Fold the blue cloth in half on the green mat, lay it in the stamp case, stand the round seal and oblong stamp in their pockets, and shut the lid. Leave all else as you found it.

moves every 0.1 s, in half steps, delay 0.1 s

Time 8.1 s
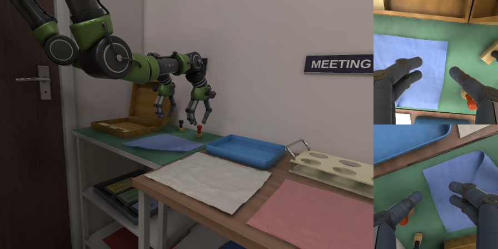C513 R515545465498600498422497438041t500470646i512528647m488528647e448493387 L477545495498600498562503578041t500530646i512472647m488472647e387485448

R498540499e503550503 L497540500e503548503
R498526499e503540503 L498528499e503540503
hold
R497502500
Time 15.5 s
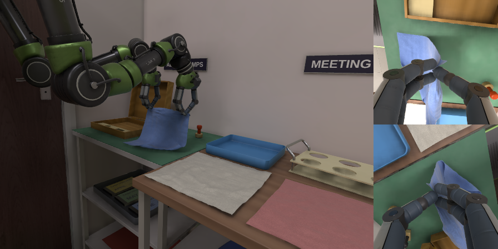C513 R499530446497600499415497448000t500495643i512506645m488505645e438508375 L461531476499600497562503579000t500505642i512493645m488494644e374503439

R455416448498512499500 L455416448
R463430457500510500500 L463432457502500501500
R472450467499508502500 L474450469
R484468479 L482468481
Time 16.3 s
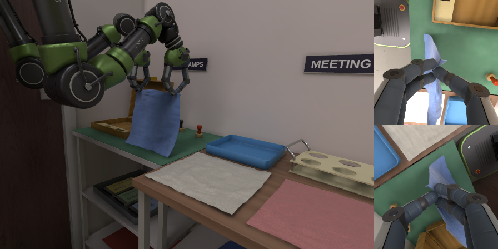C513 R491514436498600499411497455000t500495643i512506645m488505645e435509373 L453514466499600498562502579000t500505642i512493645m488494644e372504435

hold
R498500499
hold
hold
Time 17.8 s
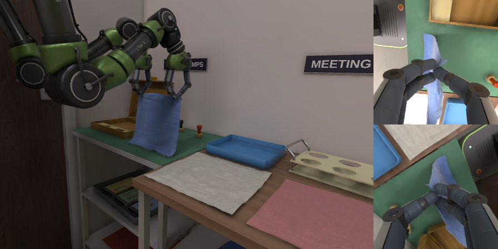C513 R493518439497600499411497455000t500495643i512506645m488505645e436509373 L455518468498600498562503579000t500505642i512493645m488494644e372504436

R541562551 L540562553
R544562556 L543564558
R545560559 L546562561
R546558561 L546560561
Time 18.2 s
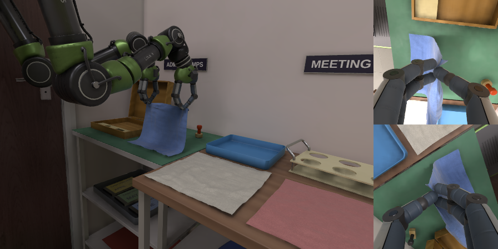C513 R500529447497600498411497455000t500495643i512506645m488505645e439508377 L462529477498600498562503579000t500505642i512493645m488494644e375503439

R543552555 L543552555
R538546546 L536546547
R526532534 L525532536
R518520522 L515522523
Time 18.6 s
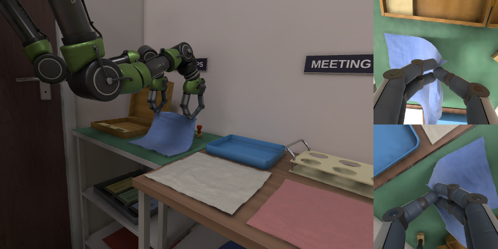C513 R508539457497600498411496455000t500495643i512506645m488505645e444505383 L470539487498600498562503579000t500505642i512493645m488494644e381499444

R507510511 L507510511
hold
L499498502
hold
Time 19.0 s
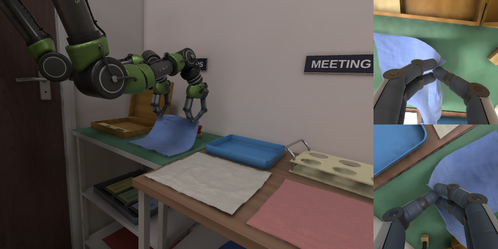C513 R510542461497600499411497455000t500495643i512506645m488505645e445504386 L472542490498600498562502579000t500505642i512493645m488494644e383498445

hold
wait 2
R490500490 L491502492
R481506479501502498500 L482506481
R464512458 L468514464500502500500
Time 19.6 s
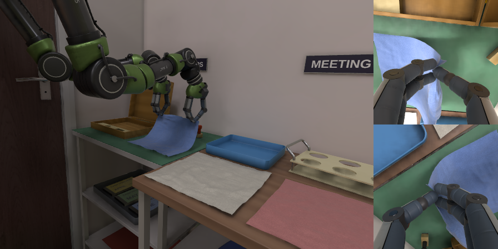C513 R510542460497600499411497455000t500495643i512506645m488505645e445504385 L472542490499600498562502579000t500505642i512493645m488494644e382498445

R450520441 L455520451
R439526430500502500500 L447526439500504500500
R437532426 L442532435
R438542427500502500500 L442542435
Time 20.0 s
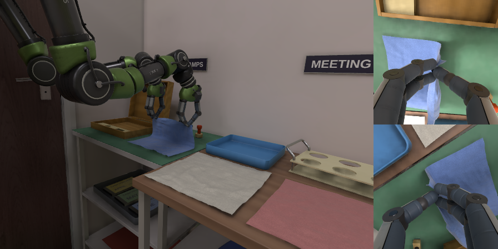C513 R503545452498600500410498456000t500495643i512506645m488505645e438508376 L466545483499600498563502578000t500505642i512493645m488494644e375502440

R442552432 L445552438498502499500
R447562439 L450562441
R453566447 L455566448
R463560457 L463560457
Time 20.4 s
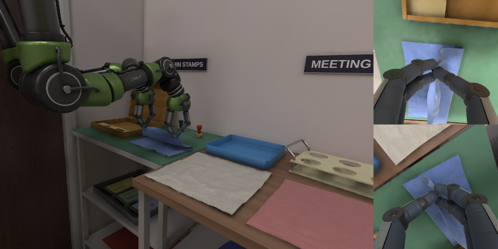C513 R492554439498600500410498457000t500495643i512506645m488505645e428511362 L456554472499600498564502577000t500505642i512493645m488494644e363507434

R471550466 L471550466
R480534476 L480534476
R487522484 L486522486
R493510492t500501499i500498499m500499499 L492510491t500500499i500502499m500501500
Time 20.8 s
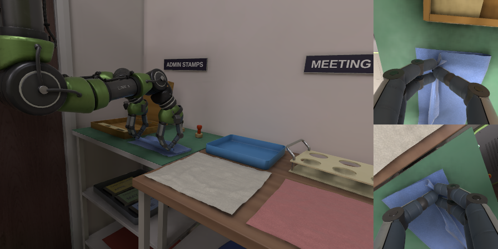C513 R487563433498600500410498457000t500495643i512506645m488505645e422511355 L451563465499600498564502577000t500505642i512493645m488494644e356509432

R495504493t500491502i500508501m500508501 L494504495t500510502i500493500m500492501
R494500495t500484503i500514502m500515502 L494500495t500516503i500487501m500486502
R494498495t500484503i500515502m500515502 L494498495t500516504i500486502m500486502
R492498494t500490501i500510501m500510501 L493498492t500510502
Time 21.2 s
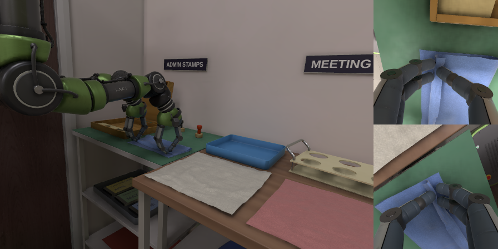C513 R486565432498600500410498457007t500488644i512512646m488511646e422511353 L450565464499600498564502577007t500513643i512488645m488488645e355509431

R492498491i500504500 L493498492t500504501i500496501
R492498491 L490498490
R490498490 L486498486
R487496484 L481496479
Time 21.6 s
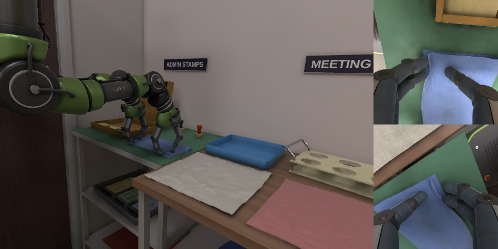C513 R485565430498600500410498457026t500478645i512521647m488521647e421510352 L449565463499600498564502577026t500522646i512479647m488480647e354509431

R482490481 L476492473
R484476482 L479476475
R490460490 L485460483
R505448507 L503448505
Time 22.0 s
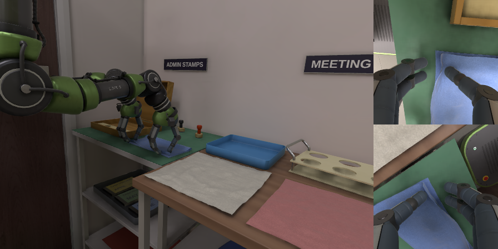C513 R483563428498600500410498457026t500478645i512521647m488521647e419510349 L445563459499600498564502577026t500522646i512479647m488479647e350510429

R521446528 L521446525
R542456552 L542458552
R560472572 L559472573
R569486584 L569486584
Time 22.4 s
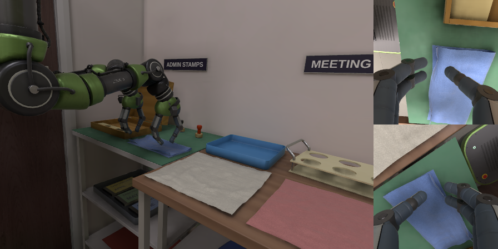C513 R486555431498600500410498457026t500478645i512521647m488521647e422511354 L448555462499600498564502577026t500522646i512479647m488479647e354509431

R569492584 L569492584
R554494567 L554496567
R538496546 L538496546
R518496522 L518496522
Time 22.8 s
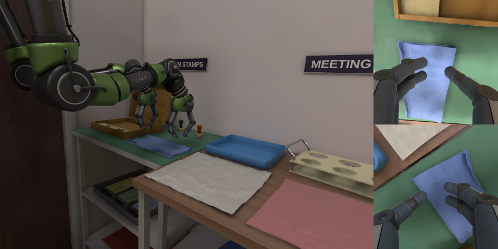C513 R498553446498600499410498457026t500478645i512521647m488521647e433510369 L460553476499600497564503577026t500522646i512479647m488479647e368506437

hold
L499498502
hold
hold
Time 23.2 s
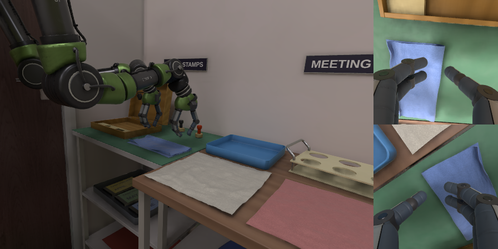C513 R500553449498600500410498457026t500478645i512521647m488521647e435509372 L462553479499600498564503577026t500522646i512479647m488479647e371504438

hold
hold
R499510502 L500510497
R502524501499500502500 L501524498499498502500
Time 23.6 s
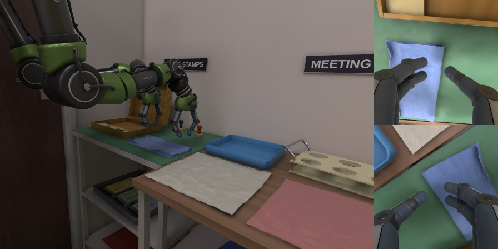C513 R500553449498600500410498457026t500478645i512521647m488521647e435509372 L463553480499600498564502577026t500522646i512479647m488479647e371504438

R505544504497498503500 L504542498497498503500
R507554503497498503500 L506554499497496503500
R506556502 L506556499
R502548501499500502500 L501548498499498502500
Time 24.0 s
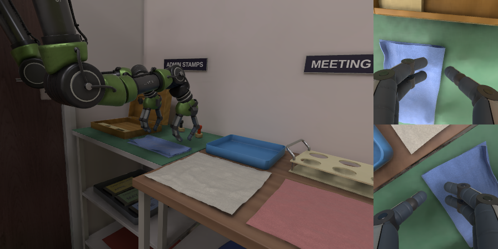C513 R501559449496600498410496456026t500478645i512521647m488521647e436509373 L463559479498600497563504578026t500522646i512479647m488479647e372504439

R500534500 L498534499
R498520499 L498520499
R498510499 L497510500
hold
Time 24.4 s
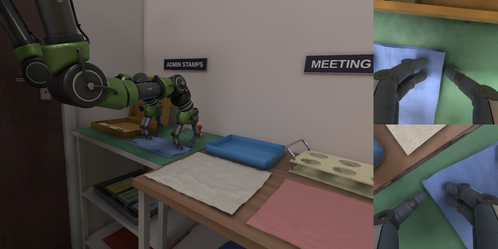C513 R502566450496600498410495456026t500478645i512521647m488521647e436509374 L464566479497600496562505578026t500522646i512479647m488479647e373503439

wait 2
Rt500499501 L498504499
Rt500502501i500497500m500497500 Li500501500
R496506499t500502500i500497499m500497499 L497506497t500497499i500504499m500503499
R494508498t500506498i500493498m500494498 L495508496t500493498i500507498m500506498
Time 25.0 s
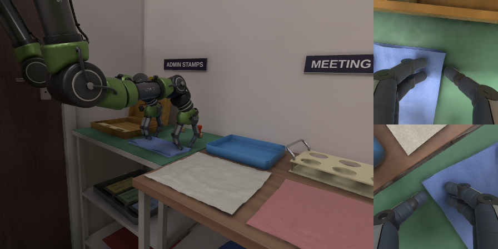C513 R502566450496600498410496456025t500479645i512521647m488521647e436509374 L464567479497600496562505578025t500521645i512479647m488479647e373503439

R493508497t500511496i500491497m500491497 Lt500489496i500509497m500509497
Rt500509497i500493498m500493498 L494508495t500491497i500506498m500506498
R491506495t500509498i500494499m500494499 L494506495t500490497i500507498m500506498
R494504495t500506498i500494499m500495499 L495504496i500506499
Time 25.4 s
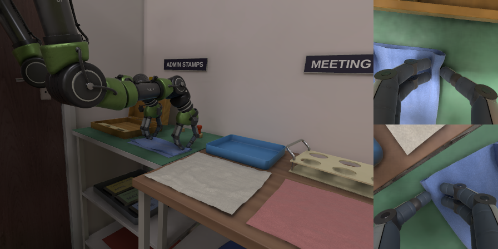C513 R501567450496600498410496456010t500487642i512513644m488513644e436509373 L464567479497600496562505578010t500513642i512485644m488486644e373503439

R495504496m500495499 L495504496m500504500
R495504496t500505498i500495499m500495499 L494506498t500496499i500505500m500504500
R495506496t500504499 L494506498m500504500
R495506496 Lt500497500i500505500
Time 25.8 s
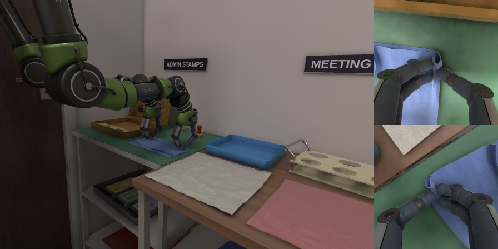C513 R501567449496600498410495456001t500491641i512509643m488509643e436509373 L463567478497600496562505578002t500508641i512489643m488490644e373504439

Rt500503500i500497500m500497500 L496506499t500497499
Ri500497500 Lt500496499m500503500
Rt500503499i500497500 Li500505499m500504499
Rt500504499i500496500m500497500 Lt500495499
hold
Li500505499
Rt500505498i500495499m500496499 Lt500495498i500506499m500504499
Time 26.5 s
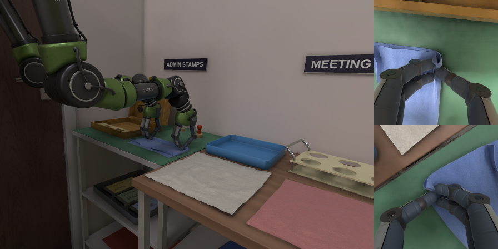C513 R500567449496600498410495456000t500493642i512507644m488506644e436509373 L463567478497600496562505578000t500507642i512491644m488492644e372504439

L496506499
R498502496 L496502499m500505499
R498496496 L496496499
R497480495t500505498 L496480499t500494498
R495458493i500495499m500497499 L494460495i500505499
R490430490t500504499 L490430490m500505498
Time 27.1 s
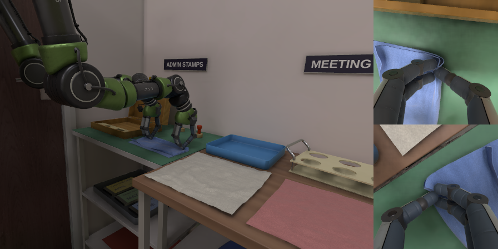C513 R500564449496600498410495456000t500495641i512505644m488505644e435509372 L463565478497600496562505578000t500507643i512493645m488493645e372504438

R486406486t500504499i500496499m500496499 L487406484t500494497i500505498
R484388482 L484386482i500506498m500506498
R481382482t500495504i500502502m500503503 L482382481
R486416489t500497504i500500503m500500503 L484416487
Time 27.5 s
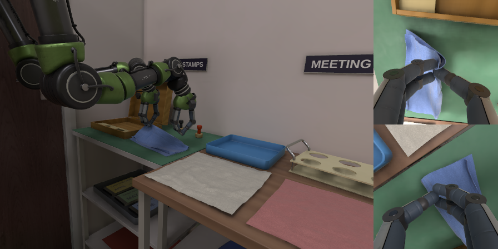C513 R498549446496600498410496456000t500496642i512504644m488504644e434509371 L461549476497600496562505578000t500506642i512494645m488493645e370505437

R492456494t500499503i500499502 Lt500493497
Rt500499501i500501500m500501500 L496490499
Rt500506498i500495498m500495498
Rt500510495i500491496m500491496
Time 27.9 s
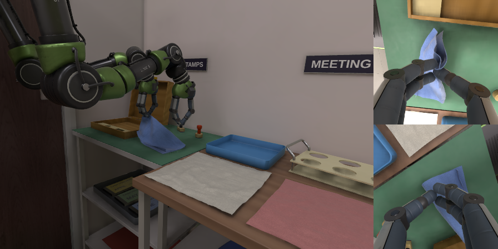C513 R497541445496600498410495456000t500493645i512505647m488505647e435509372 L460541475497600496562505578000t500507643i512494645m488493645e370505437

Rt500513494i500489496m500489496
Rt500508496i500493497m500493497
Rt500502499i500498499m500498499
R497500500t500499500i500501500m500501500
R497502503500498500500t500491501i500510501m500510501 L499500502
R497508507500496500500t500483501i500517501m500517501 L499504504
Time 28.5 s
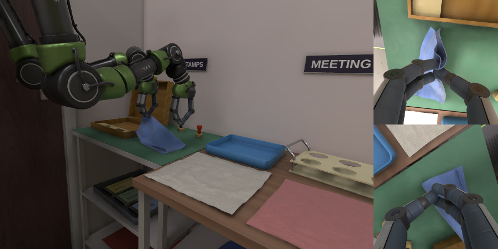C513 R497541445496600498410495456000t500495644i512503646m488503646e435509372 L460541475497600496562505578000t500507643i512494645m488493645e370505437

R496514512500492500500t500482501i500520501m500519501 L499506507
R496520515501490498500i500514500m500514500 L500510510
R495522516500488500500 L498510512
R495524516500488500500 L498512512
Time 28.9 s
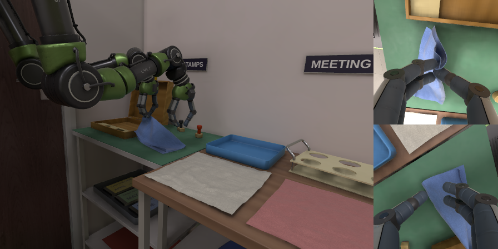C513 R497543447496600497412495453026t500477646i512521647m488521647e435509372 L460542476497600496562505578000t500507643i512494645m488493645e370505438

R495522519500488500500t500499500 L500510513
R495524519501488498500 L500512513
R495524519503488500500 L500512513
R495524516502488501500 L498512512
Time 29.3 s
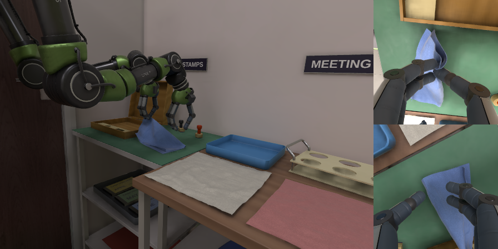C513 R496548450496600497416495446031t500475646i512524647m488524646e435509373 L460545478497600496562505578000t500507643i512494645m488493645e371504438

R495522516500488500500 L500512510
R496520515500490500500 L500514513
R497518513500490500500 L500520513
R497512510 L500528516
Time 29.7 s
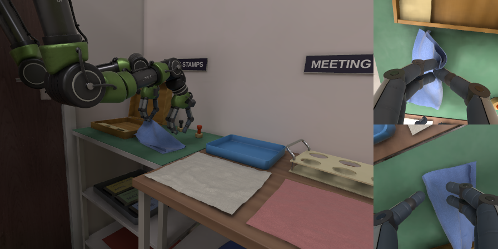C513 R496552453496600497420495440031t500475646i512524647m488524646e435509374 L460547480497600496562505578000t500507643i512494645m488493645e371504439

R498506506 L499536514
L497540516501500498500
L496542515
L497538513
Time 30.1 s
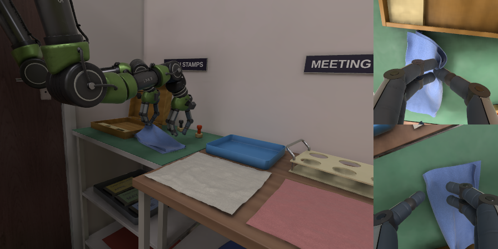C513 R495554455496600497422495438031t500475646i512524647m488524646e436509374 L460553483497600496562505578000t500507643i512494645m488493645e371504440

L498528509
L499516504
hold
hold
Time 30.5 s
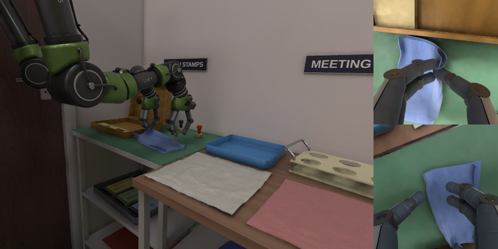C513 R495554455496600497422495438031t500475646i512524647m488524646e436509374 L460559485497600496562505578000t500507643i512494645m488493645e371504440

hold
R497510500
R497522503
R498540506500498500500
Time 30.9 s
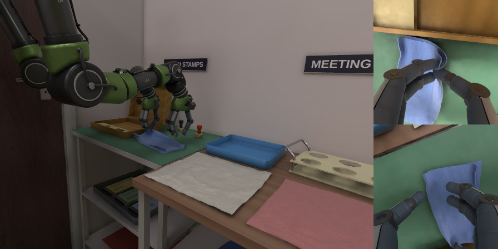C513 R495555455496600497422495438031t500475646i512524647m488524646e436509374 L460559485497600496562505578000t500507643i512494645m488493645e371504440

R498550506
R499550504
R499544502501500498500
R499530502
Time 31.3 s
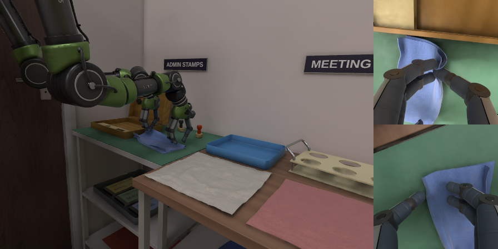C513 R495563456496600497422495437032t500475646i512524647m488524646e436509375 L460559485497600496562505578000t500507643i512494645m488493645e371504440

R497520500
R498510499
hold
R497504497
